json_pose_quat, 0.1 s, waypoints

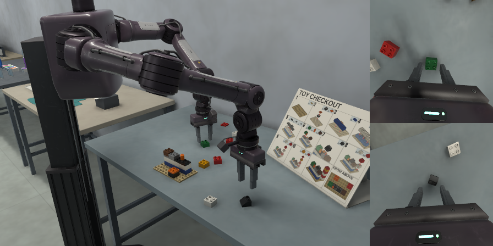R 548 -260 92, 0 0 -100, -51 86 0, 44. L 443 200 38, 0 0 -100, -94 -35 0, 44. Base. Camera 376 -1151 658, -1 93 -37, 100 -1 -7
{"right": {"position": [0.548, -0.260, 0.092], "rotation": [0.000, -0.262, 0.965, 0.000], "gripper": 0.044}, "left": {"position": [0.443, 0.200, 0.038], "rotation": [0.001, 0.821, -0.571, -0.001], "gripper": 0.044}, "base": [0.000, 0.000, 0.000]}

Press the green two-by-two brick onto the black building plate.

{"right": {"position": [0.547, -0.260, 0.092]}, "left": {"position": [0.443, 0.200, 0.022], "rotation": [0.001, 0.819, -0.574, -0.003]}}
